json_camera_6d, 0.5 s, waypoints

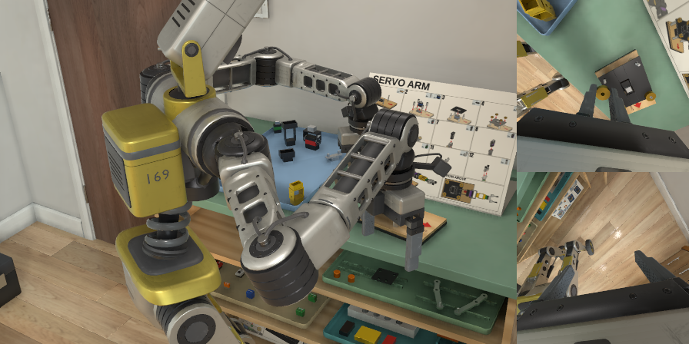R 218 122 1093, 6 88 46, 44 39 -81, 110. L 250 6 1571, 6 88 46, 100 -9 4, 23. Base. Camera 876, -6 -88 -46
{"right": {"position": [0.218, 0.122, 1.093], "rotation": [0.895, -0.251, 0.369, 0.442, 0.394, -0.806], "gripper": 0.110}, "left": {"position": [0.250, 0.006, 1.571], "rotation": [-0.079, -0.459, 0.885, 0.995, -0.086, 0.045], "gripper": 0.023}, "base": [0.000, 0.000, 0.000]}

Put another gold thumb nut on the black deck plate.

{"right": {"position": [0.218, 0.121, 1.094], "rotation": [0.895, -0.251, 0.369, 0.442, 0.395, -0.805], "gripper": 0.110}, "left": {"position": [0.256, 0.014, 1.573], "rotation": [-0.079, -0.459, 0.885, 0.995, -0.091, 0.042], "gripper": 0.012}, "base": [0.000, 0.000, 0.000]}
